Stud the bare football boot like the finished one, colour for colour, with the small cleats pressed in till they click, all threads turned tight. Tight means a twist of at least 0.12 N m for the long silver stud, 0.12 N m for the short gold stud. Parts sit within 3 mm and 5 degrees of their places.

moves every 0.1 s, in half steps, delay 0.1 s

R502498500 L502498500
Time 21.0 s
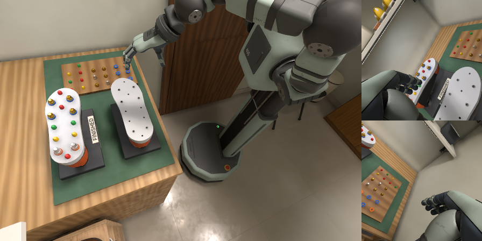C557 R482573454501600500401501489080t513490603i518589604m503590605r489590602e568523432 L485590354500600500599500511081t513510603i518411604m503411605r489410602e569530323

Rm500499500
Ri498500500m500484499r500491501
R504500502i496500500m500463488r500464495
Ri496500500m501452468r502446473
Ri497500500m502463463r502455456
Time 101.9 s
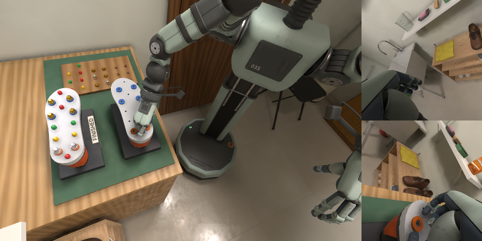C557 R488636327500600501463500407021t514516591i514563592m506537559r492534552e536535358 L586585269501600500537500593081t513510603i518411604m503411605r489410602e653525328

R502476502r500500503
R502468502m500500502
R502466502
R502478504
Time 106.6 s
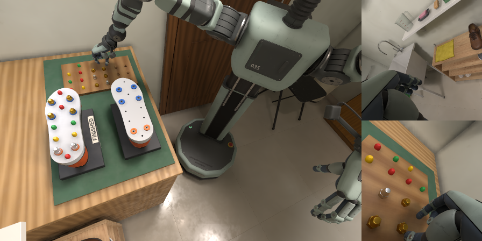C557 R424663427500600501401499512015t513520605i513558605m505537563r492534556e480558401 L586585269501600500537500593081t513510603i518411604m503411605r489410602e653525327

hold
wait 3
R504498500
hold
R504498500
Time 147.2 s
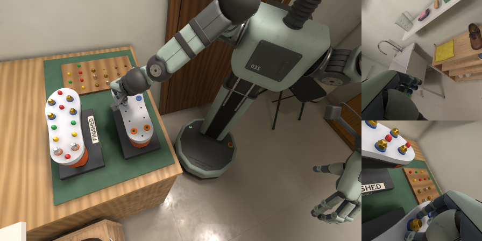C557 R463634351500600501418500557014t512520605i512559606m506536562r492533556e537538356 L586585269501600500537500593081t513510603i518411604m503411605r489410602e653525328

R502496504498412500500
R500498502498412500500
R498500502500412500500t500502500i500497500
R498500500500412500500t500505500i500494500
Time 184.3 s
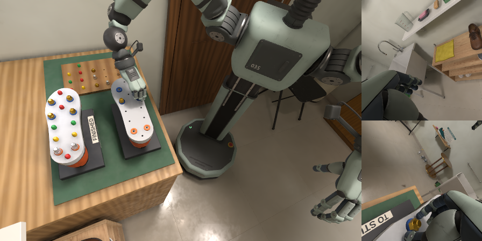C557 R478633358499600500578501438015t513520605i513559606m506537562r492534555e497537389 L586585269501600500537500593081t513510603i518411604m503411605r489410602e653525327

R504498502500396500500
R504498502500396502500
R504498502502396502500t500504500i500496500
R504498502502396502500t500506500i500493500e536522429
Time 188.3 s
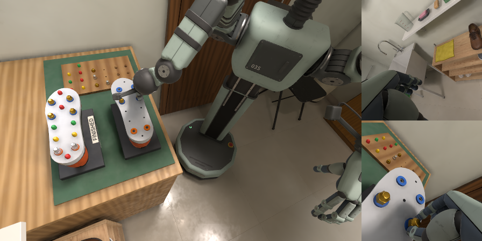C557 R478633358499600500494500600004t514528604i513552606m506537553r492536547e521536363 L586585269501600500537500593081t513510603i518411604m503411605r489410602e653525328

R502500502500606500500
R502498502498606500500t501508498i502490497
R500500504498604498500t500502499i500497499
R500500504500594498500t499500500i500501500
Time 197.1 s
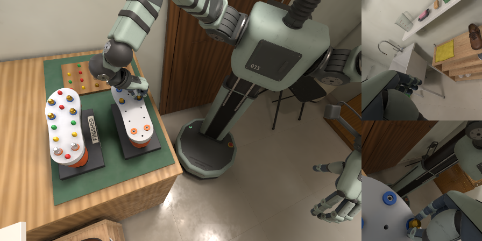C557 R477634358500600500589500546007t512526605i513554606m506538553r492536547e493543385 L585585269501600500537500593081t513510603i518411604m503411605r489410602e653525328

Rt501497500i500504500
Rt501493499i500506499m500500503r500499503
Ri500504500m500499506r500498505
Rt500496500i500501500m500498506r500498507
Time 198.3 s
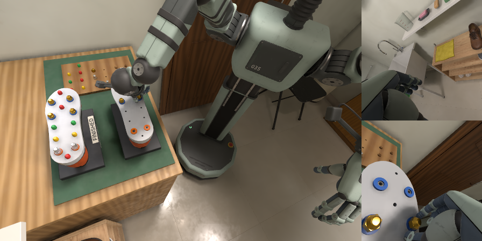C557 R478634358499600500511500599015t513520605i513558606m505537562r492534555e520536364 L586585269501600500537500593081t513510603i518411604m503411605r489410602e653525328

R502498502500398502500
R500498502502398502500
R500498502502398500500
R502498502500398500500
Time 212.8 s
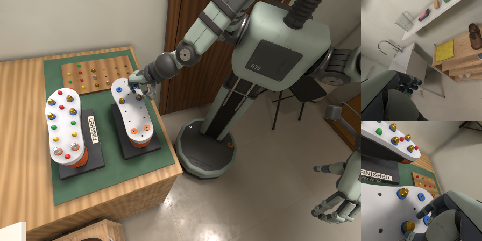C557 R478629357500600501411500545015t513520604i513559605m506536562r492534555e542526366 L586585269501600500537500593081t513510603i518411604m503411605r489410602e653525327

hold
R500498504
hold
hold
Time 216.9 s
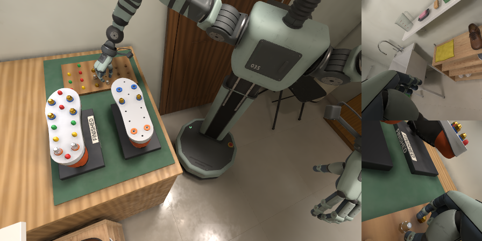C557 R434664404499600501440500420015t513520604i513559605m506536562r492534555e479559417 L586585269501600500537500593081t513510603i518411604m503411605r489410602e653525327

hold
R502504500
R502512500
R502518502
R502520502
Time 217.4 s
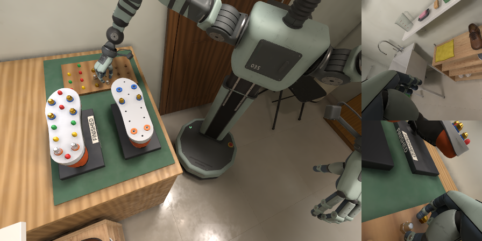C557 R433666404499600501440500420015t513520604i513559605m506536562r492534555e479561417 L586585269501600500537500593081t513510603i518411604m503411605r489410602e653525327

R502518502
R502514502
R502506500
R502502500
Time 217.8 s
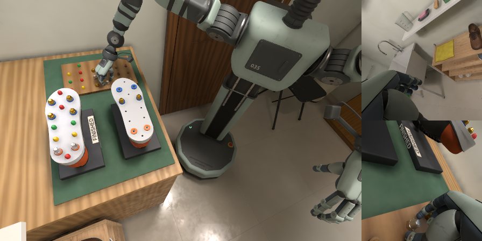C557 R433670404499600501440500420015t513520604i513559605m506536562r492534555e478564419 L586585269501600500537500593081t513510603i518411604m503411605r489410602e653525327

hold
R504500502
Rt500501500i500499500
Rt500504500i500496500
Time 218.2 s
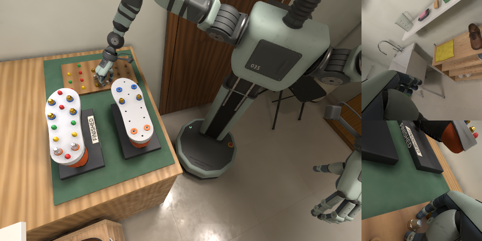C557 R433670404499600501440500420015t513520604i513559605m506536562r492534555e478564419 L586585269501600500537500593081t513510603i518411604m503411605r489410602e653525327

hold
Rt500504500i500496500
Rt500504500i500495500
hold
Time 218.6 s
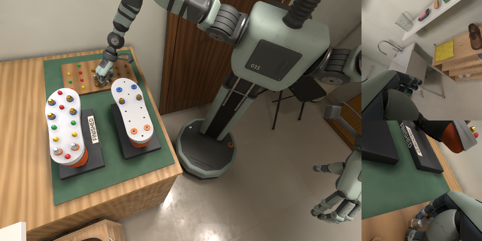C557 R433670404499600501440500420008t513524604i513555605m506536562r492534555e478564419 L586585269501600500537500593081t513510603i518411604m503411605r489410602e653525327

Rt500503500i501495500
Rt500499500i500498500
Rt500504499i501495499
R502498502t501508497i501492497m500500498r500500497
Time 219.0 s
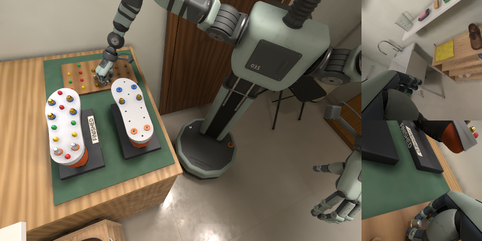C557 R433670404499600501440500420006t513525604i513552606m506536562r492534555e478564419 L586585269501600500537500593081t513510603i518411604m503411605r489410602e653525327

Rm500500497
Rt501509498i501492498
Ri501492498m500500497r500500498
Rm500500497r500500498
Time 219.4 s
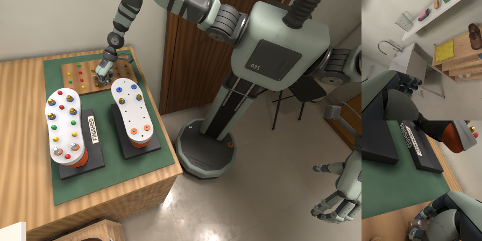C557 R433670404499600501440500420004t513527604i513551605m506536559r492534552e478564419 L586585269501600500537500593081t513510603i518411604m503411605r489410602e653525327

Rr500500498
R502496500
R502490502m500500497r500500498
R502480502
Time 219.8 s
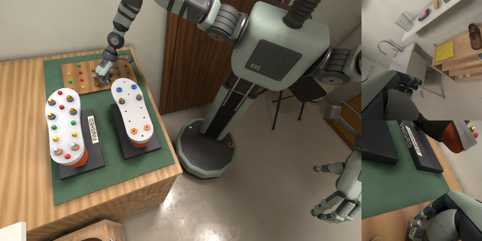C557 R433670404499600501440500420004t513527604i513551605m506536557r492534550e478563419 L586585269501600500537500593081t513510603i518411604m503411605r489410602e653525327

R504470500
R504462500500496500500m500501498r500501498
R504448500500492500500
R506432498500490500500
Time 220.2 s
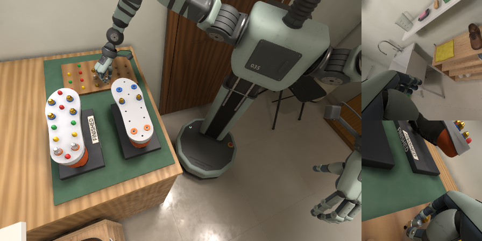C557 R433663404500600501441500419004t513527604i513551605m506537553r492535548e480558416 L586585269501600500537500593081t513510603i518411604m503411605r489410602e653525327

R511416489500490500500
R516404481500488500500r500501499
R522402470500486500500e540434473
R525406462500486500500e544436472
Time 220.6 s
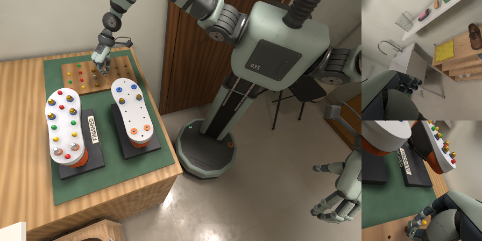C557 R436642399499600501449500414005t513527604i513551605m506537553r492536547e487544410 L586585269501600500537500593081t513510603i518411604m503411605r489410602e653525327

R530410453500486500500
R534416447500486500500
R539432435500486500500
R546452422500486500500
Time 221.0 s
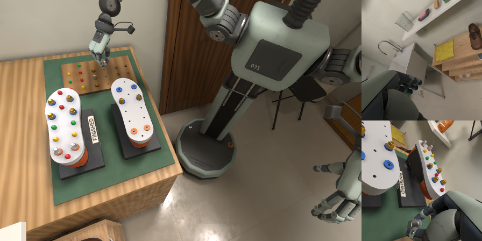C557 R443624387499600501459500409005t513527604i513551605m506537553r492536546e498532402 L586585269501600500537500593081t513510603i518411604m503411605r489410602e653525327

R549474416500486498500
R553490411500486498500
R553498409500486500500
R551498409500486500500
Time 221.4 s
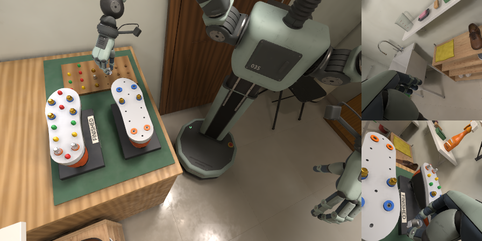C557 R453621369500600501468501405005t513527604i513551605m506537553r492536546e506528390 L586585269501600500537500593081t513510603i518411604m503411605r489410602e653525327

R553498411500488500500
R553498411498488500500
R553498411498486500500
R553498409500486500500
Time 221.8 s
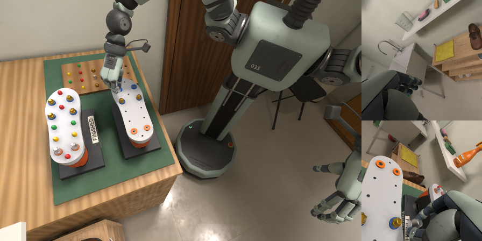C557 R464621349500600501477501403005t513527604i513551605m506537553r492536546e514527380 L586585269501600500537500593081t513510603i518411604m503411605r489410602e653525328

R553498409500486502500
R551500413500486500500
R544506424498486500500
R535514441498488500500
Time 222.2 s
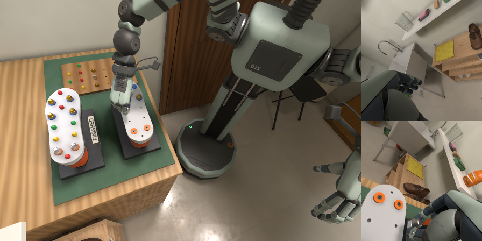C557 R475622329500600501488501401005t513527604i513551605m506537553r492536546e521529371 L586585269501600500537500593081t513510603i518411604m503411605r489410602e653525328

R521520466500490500500
R509524485500490500500
R504522498498494500500
R502516502
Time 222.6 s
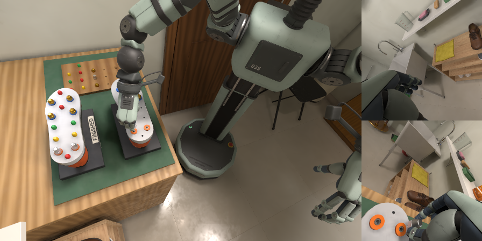C557 R478627322500600501496501400005t513527604i513551605m506537553r492536546e520533367 L586585269501600500537500593081t513510603i518411604m503411605r489410602e653525328

hold
hold
R502498502
R502498502500498500500
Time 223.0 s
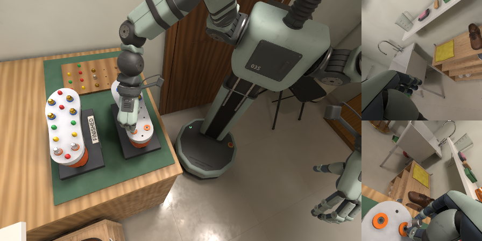C557 R479629322500600500496500400005t513527604i513551605m506537553r492536546e520533367 L586585269501600500537500593081t513510603i518411604m503411605r489410602e653525328

hold
hold
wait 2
R500502502500502500500
R498506502
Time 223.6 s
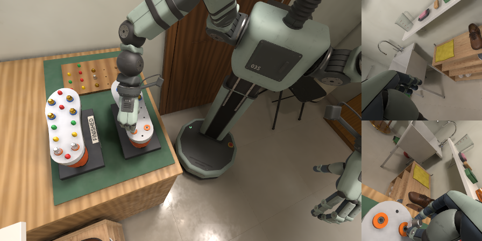C557 R478629322500600500497500400005t513527604i513551605m506537553r492536546e519534367 L586585269501600500537500593081t513510603i518411604m503411605r489410602e653525328

R498506502
R500506502
R502508502
R502508504
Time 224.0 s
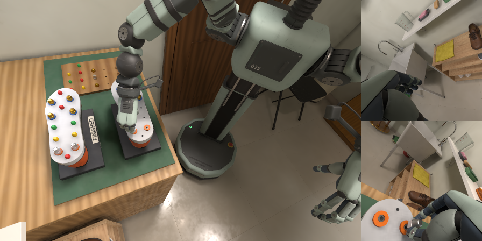C557 R478631322500600501496500400005t513527604i513551605m506537553r492536546e518535366 L586585269501600500537500593081t513510603i518411604m503411605r489410602e653525328

hold
R502500502
hold
hold
R502500502t501510497i502490497
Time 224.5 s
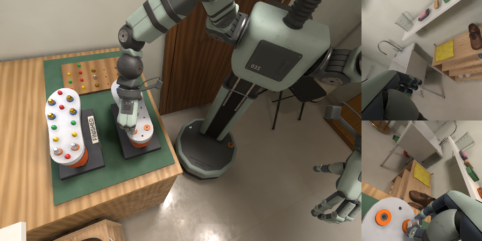C557 R478632322500600501496501400005t513527604i513551605m506537553r492536546e518535366 L586585269501600500537500593081t513510603i518411604m503411605r489410602e653525328

Rt501511497i502489496
R502502504t501512497i502488496
R502502504
hold
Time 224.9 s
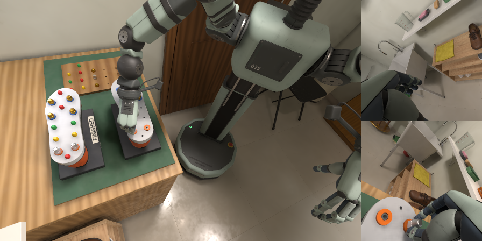C557 R478632322500600500496500400004t513527605i513551605m506537553r492536546e518535366 L586585269501600500537500593081t513510603i518411604m503411605r489410602e653525328

R502500502500508500500
R502500502500544500500e543494480
R502502502500582500500
R504502502500600500500
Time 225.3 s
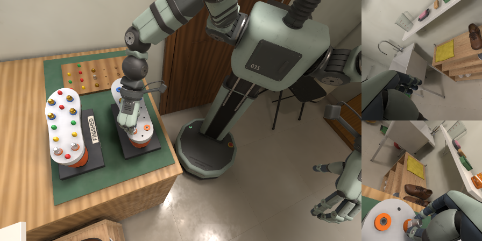C557 R478632322500600500465500406004t513527605i513551605m506537553r492536546e527533363 L586585269501600500537500593081t513510603i518411604m503411605r489410602e653525328

R504502502500604500500e594496474
R502502502500604500500e560492493
R502502502500604500500e524496500
R502502502500604500500t504511496e503508492
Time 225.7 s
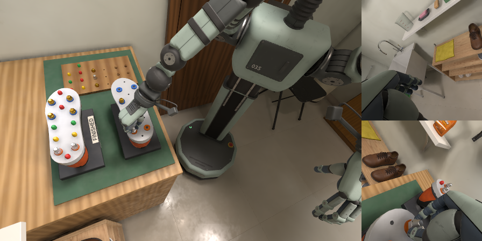C557 R478632322500600500409500458004t511527604i513551605m506537553r492536546e540532361 L586585269501600500537500593081t513510603i518411604m503411605r489410602e653525327

R502500502500606500500
R502500502500606500500
R504500500502604500500
R502500500500604500500
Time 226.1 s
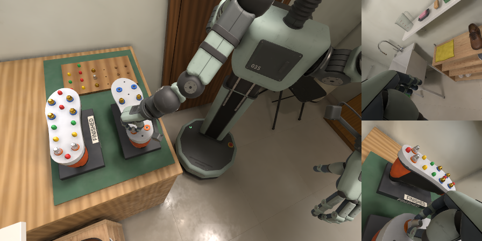C557 R478632322500600501407500536004t513527604i513551606m506537553r492536546e540538354 L586585269501600500537500593081t513510603i518411604m503411605r489410602e653525327

R502500500500604500500
R502500500500602498500
R502500500498602498500
R500500500498602498500
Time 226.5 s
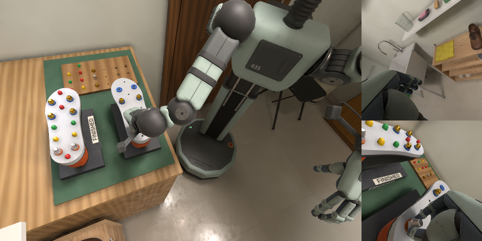C557 R478633322499600500468500595004t513528604i513551606m506537553r492536546e532552348 L586585269501600500537500593081t513510603i518411604m503411605r489410602e653525328

R500500500500602498500
R500500500500602498500
R500500500500602498500t502508498i501491497e433560510
R500500502500602498500t500502499i500497499e426536524
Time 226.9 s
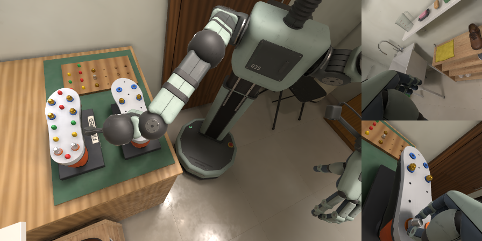C557 R478633322499600501536500593004t514528604i513552606m506537553r492536546e520567346 L586585269501600500537500593081t513510603i518411604m503411605r489410602e653525328

R498500502500596498500t499499500i500499500e430520532
R498500502500560498500t499499500i500501500
R500498504t499499500
Rt500498500i500500499
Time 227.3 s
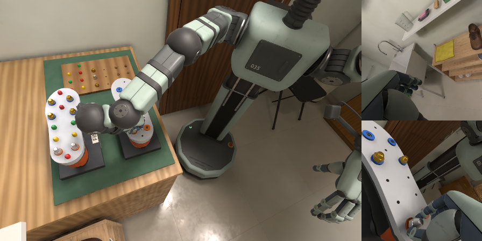C557 R478633322500600501574499568006t513527604i513554606m506537553r492536546e510569351 L586585269501600500537500593081t513510603i518411604m503411605r489410602e653525328

Rt500496500i500502499
Rt500494500i500506499m500500502r500499503
Rm500500505r500499504
Ri500503500m499500506r500499504
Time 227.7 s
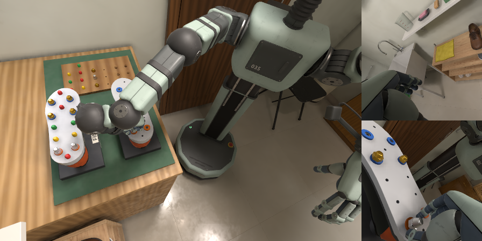C557 R478633322500600501573499568013t513522604i513559605m506537555r492535549e510569351 L586585269501600500537500593081t513510603i518411604m503411605r489410602e653525328

R500500506m499500505r500499505
Rt500499501i500499501m500500505r500499505
Rm500499503
R504498504i500499500m500500503
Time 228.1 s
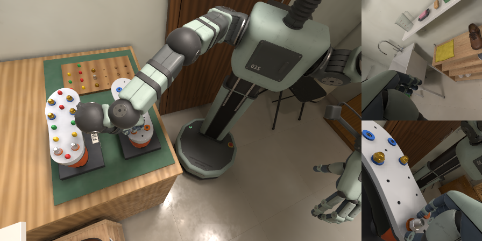C557 R478633322500600501573499568015t512520605i513559606m505537561r492534554e510569351 L586585269501600500537500593081t513510603i518411604m503411605r489410602e653525328

Rr500500501
R504498504500478502500m500500501
R504498502498434502500
R506498501498406502500
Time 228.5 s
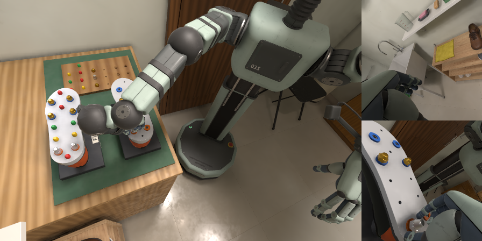C557 R478633322500600500556500583015t512520605i513559605m505537562r492534555e514566349 L585585269501600500537500593081t513510603i518411604m503411605r489410602e653525328

R506496501500398502500
R504496504500396502500
R502498504500396502500
R500498504500398502500
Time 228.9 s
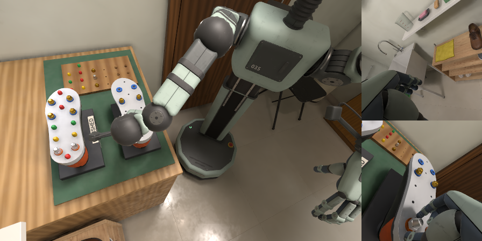C557 R478633322500600500480500598015t513520605i513559605m505536562r492534555e530554347 L586585269501600500537500593081t513510603i518411604m503411605r489410602e653525328

R500500504500398500500
R500500504500396500500
R500500504500396502500e540452525
R500498502498398502500e503446538
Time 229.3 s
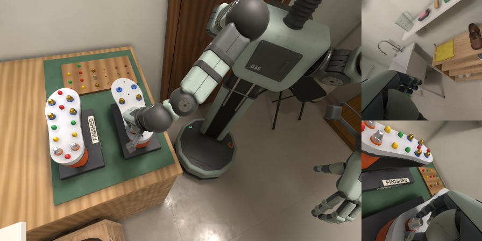C557 R479633322500600501416500554015t513520605i513559605m505536562r492534555e543542351 L586585269501600500537500593081t513510603i518411604m503411605r489410602e653525328

R498498502500398500500e482446544
R498498502500394500500
R498500502500394500500
R500500502498396500500
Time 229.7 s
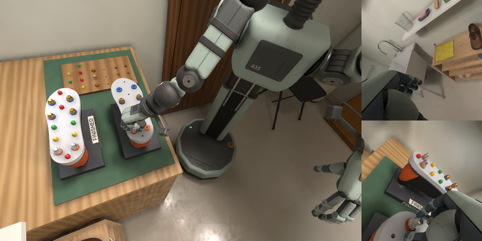C557 R478633322500600501402501478015t513520605i513559605m505536562r492534555e539532361 L586585269501600500537500593081t513510603i518411604m503411605r489410602e653525328

R500498502498396500500
R498498502500396500500
R498498502500396500500
R498498500498396500500
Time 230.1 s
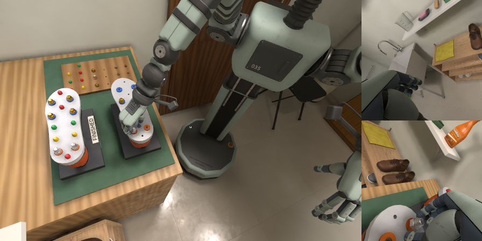C557 R479633323500600501446501416015t513520605i513559605m505536562r492534555e522528372 L586585269501600500537500593081t513510603i518411604m503411605r489410602e653525328

R498498500498394500500
R500498502498394502500
R502498502498394502500
R502498500500396500500
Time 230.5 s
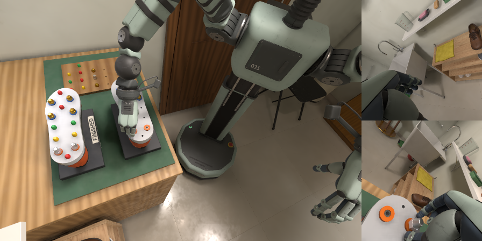C557 R478633322500600500523500403015t513520605i513559605m505536562r492534555e505535378 L586585269501600500537500593081t513510603i518411604m503411605r489410602e653525328

R502498500500396500500
R504500500500396500500
R504500502500398500500
R504498504500402500500
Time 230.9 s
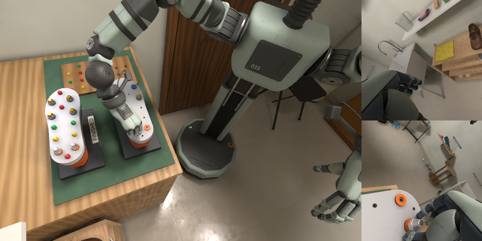C557 R479633322501600500590500457015t513520605i513559605m505536562r492534555e493552376 L586585269501600500537500593081t513510603i518411604m503411605r489410602e653525328

R502498504500408502500e463602491
R498498504500412504500e481584486
R500496504500408502500
R506496503502400500500t500503500i500498500e518546454
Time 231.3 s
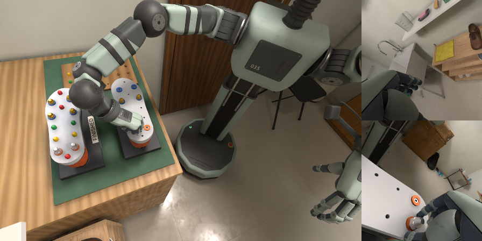C557 R478634322499600500598501517015t513520605i513559605m505536562r492534555e488571372 L585585269501600500537500593081t513510603i518411604m503411605r489410602e653525328

R508498501502396500500t500506500i500496500e539518443
R508496501502406500500t500506500i500496500e544504446
R506496501500444502500t500506500i500495500
Rt500506500i500495500
